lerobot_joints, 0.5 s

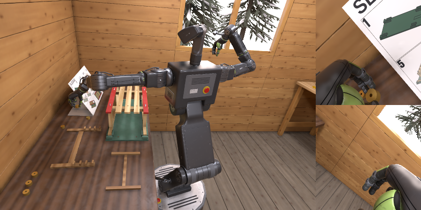R joints 84 77 -29 114 84 -114 38, 360 -401 479, 0 0 -100, 98 -18 0, 34, tips 15 22 125, 24 71 126, 6 72 126, -10 40 66, -22 39 60. L joints 82 91 -102 85 52 -58 82, 377 680 135, 0 1 -100, -35 -94 -1, 19, tips 15 -28 125, 24 -62 126, 7 -61 126, -10 -43 56, -22 -42 51. Torso joints 458. Base. Camera -917 617 831, 80 -35 -48, -36 -93 7
{"right_j1.pos": 84.0, "right_j2.pos": 77.1, "right_j3.pos": -28.7, "right_j4.pos": 114.0, "right_j5.pos": 84.0, "right_j6.pos": -114.3, "right_j7.pos": 37.9, "right_grip.pos": 36, "right_thumb_x.pos": 15.2, "right_thumb_y.pos": 22.2, "right_thumb_z.pos": 124.7, "right_index_x.pos": 24.1, "right_index_y.pos": 71.1, "right_index_z.pos": 125.9, "right_middle_x.pos": 6.0, "right_middle_y.pos": 71.6, "right_middle_z.pos": 125.5, "right_ring_x.pos": -9.9, "right_ring_y.pos": 40.0, "right_ring_z.pos": 65.9, "right_little_x.pos": -21.5, "right_little_y.pos": 38.8, "right_little_z.pos": 59.8, "left_j1.pos": 82.0, "left_j2.pos": 91.0, "left_j3.pos": -102.2, "left_j4.pos": 85.3, "left_j5.pos": 52.0, "left_j6.pos": -58.0, "left_j7.pos": 81.8, "left_grip.pos": 20, "left_thumb_x.pos": 15.3, "left_thumb_y.pos": -28.1, "left_thumb_z.pos": 124.9, "left_index_x.pos": 24.2, "left_index_y.pos": -62.2, "left_index_z.pos": 125.5, "left_middle_x.pos": 6.6, "left_middle_y.pos": -61.4, "left_middle_z.pos": 125.9, "left_ring_x.pos": -10.0, "left_ring_y.pos": -42.7, "left_ring_z.pos": 55.8, "left_little_x.pos": -22.0, "left_little_y.pos": -41.8, "left_little_z.pos": 51.1, "t1.pos": 458.1, "forward.pos": 0.0, "left.pos": 0.0, "turn_left.pos": 0.0}

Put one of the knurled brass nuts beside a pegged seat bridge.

{"right_j1.pos": 84.0, "right_j2.pos": 77.1, "right_j3.pos": -28.7, "right_j4.pos": 114.0, "right_j5.pos": 84.0, "right_j6.pos": -114.3, "right_j7.pos": 37.9, "right_grip.pos": 36, "right_thumb_x.pos": 15.2, "right_thumb_y.pos": 22.0, "right_thumb_z.pos": 124.7, "right_index_x.pos": 24.1, "right_index_y.pos": 71.5, "right_index_z.pos": 125.9, "right_middle_x.pos": 5.9, "right_middle_y.pos": 71.3, "right_middle_z.pos": 125.6, "right_ring_x.pos": -9.9, "right_ring_y.pos": 39.9, "right_ring_z.pos": 65.9, "right_little_x.pos": -21.1, "right_little_y.pos": 38.7, "right_little_z.pos": 59.3, "left_j1.pos": 89.7, "left_j2.pos": 95.6, "left_j3.pos": -87.6, "left_j4.pos": 92.9, "left_j5.pos": 56.6, "left_j6.pos": -74.6, "left_j7.pos": 65.4, "left_grip.pos": 4, "left_thumb_x.pos": 16.3, "left_thumb_y.pos": -41.0, "left_thumb_z.pos": 121.7, "left_index_x.pos": 22.9, "left_index_y.pos": -55.2, "left_index_z.pos": 123.5, "left_middle_x.pos": 6.3, "left_middle_y.pos": -55.2, "left_middle_z.pos": 123.6, "left_ring_x.pos": -10.1, "left_ring_y.pos": -42.8, "left_ring_z.pos": 55.4, "left_little_x.pos": -21.5, "left_little_y.pos": -41.4, "left_little_z.pos": 51.6, "t1.pos": 458.1, "forward.pos": 0.0, "left.pos": 0.0, "turn_left.pos": 0.0}
